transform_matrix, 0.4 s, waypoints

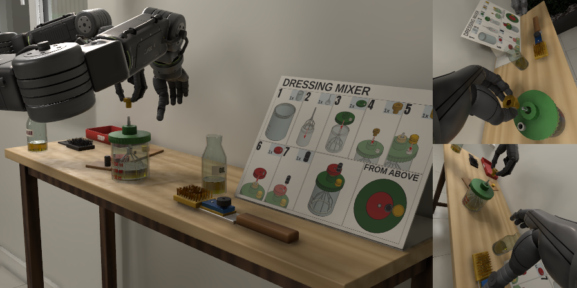R 446 -319 209, 7 7 -100, 70 71 10, 81, tips 13 -25 94, 17 104 95, 3 104 96, -11 105 93, -24 99 76. L 535 -56 206, 1 0 -100, -50 86 0, 19, tips 13 -22 104, 20 -53 105, 5 -53 105, -9 -36 47, -18 -35 42. Base. Camera -256 -1255 394, 65 73 -21, 74 -67 1
right matrix: -0.710 0.701 0.068 0.446 0.704 0.707 0.067 -0.319 -0.001 0.095 -0.995 0.209; gripper: 0.081; thumb: 0.013 -0.025 0.094; index: 0.017 0.104 0.095; middle: 0.003 0.104 0.096; ring: -0.011 0.105 0.093; little: -0.024 0.099 0.076
left matrix: -0.865 -0.502 0.006 0.535 -0.502 0.865 0.005 -0.056 -0.007 0.001 -1.000 0.206; gripper: 0.019; thumb: 0.013 -0.022 0.104; index: 0.020 -0.053 0.105; middle: 0.005 -0.053 0.105; ring: -0.009 -0.036 0.047; little: -0.018 -0.035 0.042
base: 0.000 0.000 0.000

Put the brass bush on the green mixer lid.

right matrix: -0.710 0.701 0.068 0.446 0.704 0.707 0.067 -0.318 -0.002 0.095 -0.995 0.209; index: 0.018 0.104 0.095; little: -0.024 0.100 0.075
left matrix: -0.866 -0.500 0.003 0.535 -0.500 0.866 0.001 -0.056 -0.003 0.000 -1.000 0.203; gripper: 0.003; thumb: 0.013 -0.034 0.101; index: 0.019 -0.047 0.103; middle: 0.005 -0.047 0.103; ring: -0.009 -0.036 0.046
